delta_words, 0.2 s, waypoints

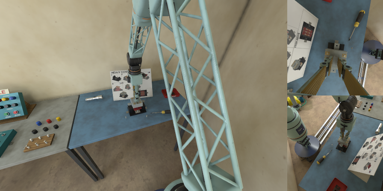R -64 576 703, 0 100 -1, 32 -1 -95, 21. Base. Head -20 38. Camera 725, 0 61 79, 100 0 0

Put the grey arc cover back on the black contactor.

R down 18 away 1 tipaway 0 close 21 B500500500
